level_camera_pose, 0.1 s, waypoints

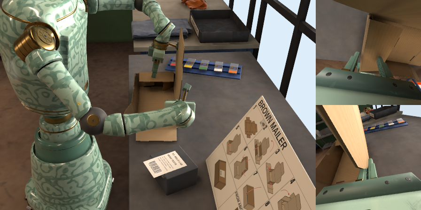R 83 721 1108, 1 36 93, 100 4 -3, 3. L -15 704 1335, -21 98 -4, -2 -4 -100, 52. Base. Camera 794, 0 55 83, 100 0 0
R521680527501536593600504497003 L496676584479598496498496400052 B500500500

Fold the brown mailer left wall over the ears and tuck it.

R521680527502537593600503497000 L497676584480598497498497400053 B500499500
